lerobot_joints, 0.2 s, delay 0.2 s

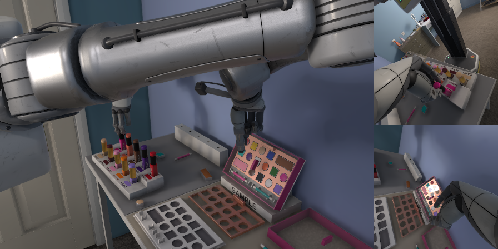R joints 86 86 -93 122 -110 40 -137, 524 -258 251, 0 0 -100, 92 39 -1, 14, tips 15 30 134, 16 72 136, 7 47 80, -11 43 71. L joints 57 62 -75 76 -58 81 63, 536 293 118, 1 -1 -100, 68 74 0, 13, tips 16 -35 134, 25 -65 135, 6 -62 135, -11 -44 71. Torso joints 792. Camera -79 -683 614, 64 66 -39, 71 -71 -3
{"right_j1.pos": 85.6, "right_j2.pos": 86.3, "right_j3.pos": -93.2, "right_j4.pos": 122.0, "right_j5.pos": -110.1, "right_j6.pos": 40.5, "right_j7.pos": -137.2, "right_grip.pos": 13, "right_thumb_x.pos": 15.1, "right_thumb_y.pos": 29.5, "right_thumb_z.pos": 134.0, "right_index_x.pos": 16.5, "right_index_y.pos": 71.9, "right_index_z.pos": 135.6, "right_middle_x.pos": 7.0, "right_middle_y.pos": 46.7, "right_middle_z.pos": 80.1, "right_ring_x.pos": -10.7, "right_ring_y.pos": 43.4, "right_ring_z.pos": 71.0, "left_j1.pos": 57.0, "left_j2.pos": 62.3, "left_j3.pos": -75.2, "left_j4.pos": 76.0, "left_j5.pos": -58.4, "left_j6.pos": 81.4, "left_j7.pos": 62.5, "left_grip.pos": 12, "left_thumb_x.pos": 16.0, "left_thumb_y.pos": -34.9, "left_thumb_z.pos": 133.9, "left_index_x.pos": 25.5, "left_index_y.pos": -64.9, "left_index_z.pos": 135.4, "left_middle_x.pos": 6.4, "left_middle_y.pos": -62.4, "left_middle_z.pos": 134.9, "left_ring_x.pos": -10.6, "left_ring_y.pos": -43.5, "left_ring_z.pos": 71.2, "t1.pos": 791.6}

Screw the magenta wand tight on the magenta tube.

{"right_j1.pos": 85.7, "right_j2.pos": 86.4, "right_j3.pos": -93.2, "right_j4.pos": 122.2, "right_j5.pos": -110.1, "right_j6.pos": 40.5, "right_j7.pos": -137.1, "right_grip.pos": 13, "right_thumb_x.pos": 14.6, "right_thumb_y.pos": 29.2, "right_thumb_z.pos": 134.0, "right_index_x.pos": 16.1, "right_index_y.pos": 71.3, "right_index_z.pos": 135.6, "right_middle_x.pos": 6.9, "right_middle_y.pos": 46.6, "right_middle_z.pos": 79.7, "right_ring_x.pos": -10.7, "right_ring_y.pos": 43.5, "right_ring_z.pos": 70.7, "left_j1.pos": 66.2, "left_j2.pos": 53.4, "left_j3.pos": -82.2, "left_j4.pos": 72.5, "left_j5.pos": -73.9, "left_j6.pos": 100.7, "left_j7.pos": 28.0, "left_grip.pos": 0, "left_thumb_x.pos": 17.0, "left_thumb_y.pos": -51.9, "left_thumb_z.pos": 128.9, "left_index_x.pos": 24.5, "left_index_y.pos": -56.9, "left_index_z.pos": 132.4, "left_middle_x.pos": 6.5, "left_middle_y.pos": -55.3, "left_middle_z.pos": 131.7, "left_ring_x.pos": -10.6, "left_ring_y.pos": -43.5, "left_ring_z.pos": 65.9, "t1.pos": 791.6}
